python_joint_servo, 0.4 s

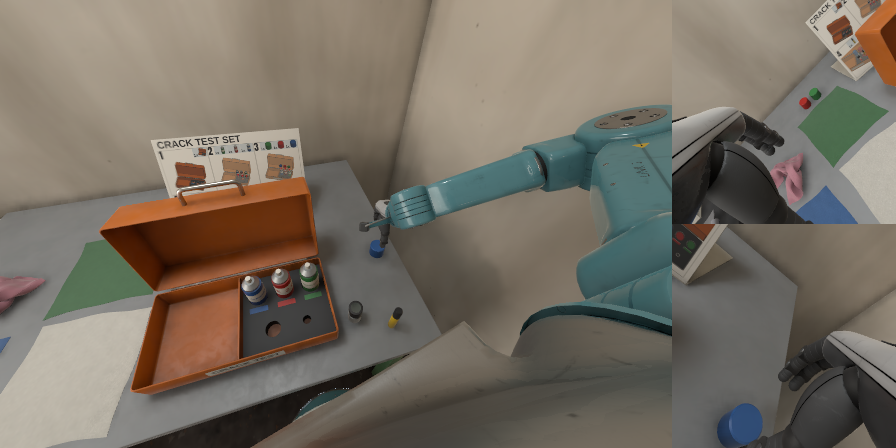R joints 98 65 -124 128 -148 71 -74, 427 -319 922, 0 0 -100, 91 -42 0, 66, tips 15 6 125, 21 87 125, 4 88 125. L joints 59 85 -21 76 94 -88 -24, 425 583 1193, 0 0 -100, -97 26 0, 96, tips 15 12 123, 21 -106 124, 4 -106 125. Torso joints 352. Base. Head -26 49. Camera 123 -34 1406, 60 -29 -75, -43 -90 0
right.servo_j([1.718, 1.138, -2.162, 2.226, -2.590, 1.241, -1.283])
right.gripper.move(0.066)
right.move_thumb(0.015, 0.006, 0.125)
right.move_index(0.021, 0.087, 0.125)
right.move_middle(0.004, 0.088, 0.125)
left.servo_j([1.034, 1.475, -0.369, 1.331, 1.645, -1.530, -0.426])
left.gripper.move(0.096)
left.move_thumb(0.015, 0.012, 0.123)
left.move_index(0.021, -0.106, 0.124)
left.move_middle(0.004, -0.106, 0.125)
torso.move(0.352)
base.move(0.000, 0.000, 0.000)
head.move(-0.450, 0.848)

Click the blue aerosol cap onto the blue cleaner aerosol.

right.servo_j([1.605, 1.095, -2.162, 2.155, -2.686, 1.198, -1.219])
right.gripper.move(0.067)
